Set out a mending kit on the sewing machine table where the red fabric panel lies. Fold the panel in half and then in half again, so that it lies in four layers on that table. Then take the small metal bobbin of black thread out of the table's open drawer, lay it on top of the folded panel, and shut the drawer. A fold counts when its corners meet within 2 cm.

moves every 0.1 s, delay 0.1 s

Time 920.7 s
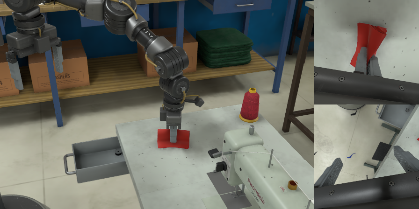C533 R425617458500600500562500578110e371519432 L512699503500600500498500400003e468599536

hold
hold
L500489499498500500500
L500480499494501500500
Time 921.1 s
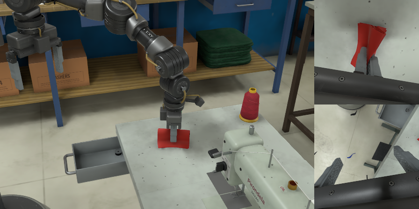C533 R425617458500600500562500578110e371519432 L512699503500600500498500400003e468599536

L500479500489501500500
L499484499484500501500
L500489498481500501500
L500494497480500501500
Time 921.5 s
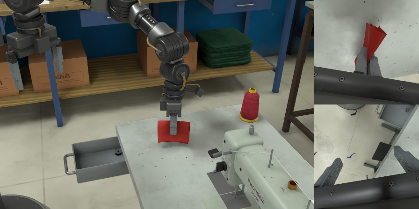C533 R425617458500600500562500578110e371519432 L512691503500598482497482402003e471595550

L499497497480500501500
L499498497480500501500
L500498497480500501500
L500498498480500501500
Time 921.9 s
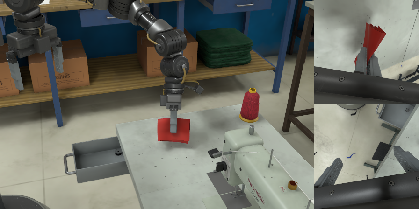C533 R425617458500600500562500578110e371519432 L511689502499591459497459409003e469597566

L500498499480500501500
L500498499480500501500
L500498499480500501500
L499500499480500501500
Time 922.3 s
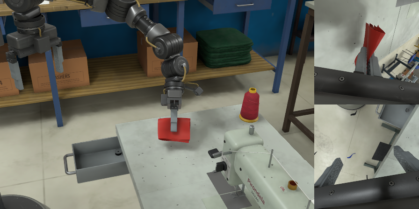C533 R425617458500600500562500578110e371519432 L512688501498573432498432427003e465603576

L500505502481500501500
L500510506484500500500
L500516511
L500521516500500500500
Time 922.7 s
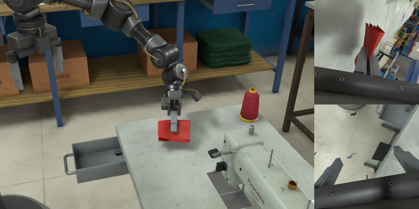C533 R425617458500600500562500578110e371519432 L512691503497555417498417445003e461612578

L501519520506500500500
L500514521509500500510
L500507517508500499500
L500502510505500499500
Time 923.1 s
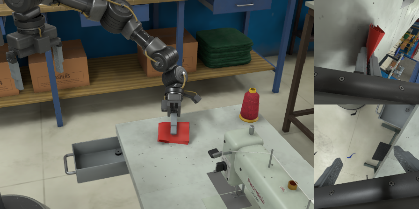C533 R425617458500600500562500578110e371519432 L512698511497562422498421438007e460614578

hold
hold
hold
hold
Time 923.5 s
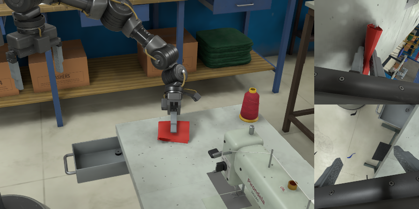C533 R425617458500600500562500578110e371519432 L512698512498564423497423436013e460613579

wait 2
L500500500
L500500500502500500503
L500500501505500500500
L500500501509499500506
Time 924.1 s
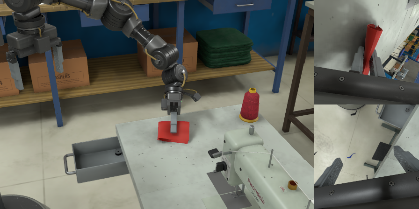C533 R425617458500600500562500578110e371519432 L512699512498566425498425434016e460613579

L500500502513499500500
L500501503516500500507
L500501504518500500500e510480489
R500500500 L500502507519500499511
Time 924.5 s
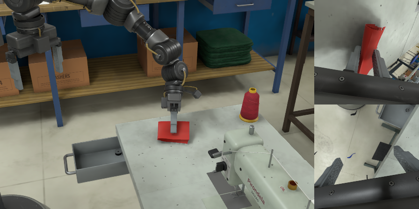C533 R425617457500600500562500578110e371519432 L512699513498579439498439421026e463607577

L500501507519500499500
L500503511519500500517
L501501510518500500500
L501501512518500500512
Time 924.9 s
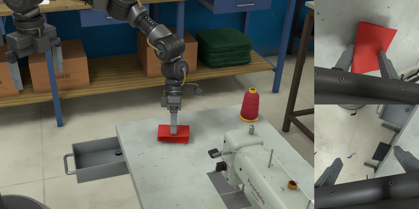C533 R424617457500600500562500578110e370519432 L512699516499593462498462407053e467600571

L502497508518500499500
L502493503518500499500
L502490499517500499500
L505490496515500499484
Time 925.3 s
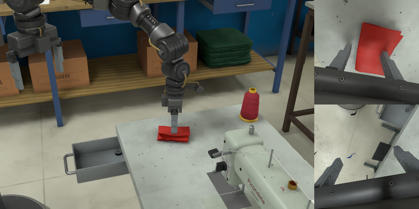C533 R425617458500600500562500578110e371519432 L513697520499599488498488401063e470596561

L509493493512500500500
L512497491508500500468
L513501489505500500500
L511505491503500500484
